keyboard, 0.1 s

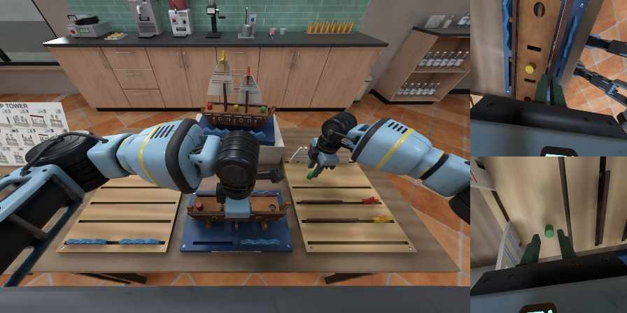R 304 495 389, -1 100 0, 0 0 -100, 35. L 5 407 182, 0 100 0, 0 0 -100, 8. Base. Head 0 47. Camera 545, 0 73 68, 100 0 0

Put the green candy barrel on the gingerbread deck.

R> f5 L> f3 x8
